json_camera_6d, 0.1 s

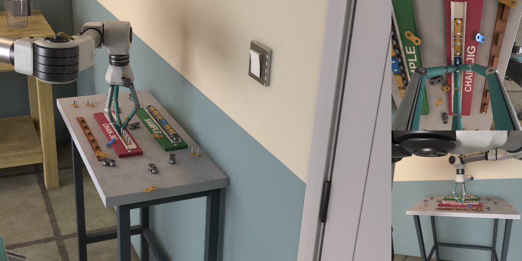R -232 -12 1814, -3 92 40, -99 -8 11, 2, tips 0 -6 199, 7 5 199, -7 5 199. Base. Camera 756, 3 -91 -40
{"arm": {"position": [-0.232, -0.012, 1.814], "rotation": [-0.131, 0.394, -0.910, -0.991, -0.079, 0.108], "gripper": 0.002, "thumb": [0.000, -0.006, 0.199], "index": [0.007, 0.005, 0.199], "middle": [-0.007, 0.005, 0.199]}, "base": [0.000, 0.000, 0.000]}

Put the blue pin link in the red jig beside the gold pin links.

{"arm": {"position": [-0.232, -0.013, 1.813], "rotation": [-0.131, 0.395, -0.909, -0.991, -0.080, 0.108], "gripper": 0.003, "thumb": [0.000, -0.007, 0.199], "index": [0.008, 0.005, 0.199], "middle": [-0.008, 0.005, 0.199]}, "base": [0.000, 0.000, 0.000]}
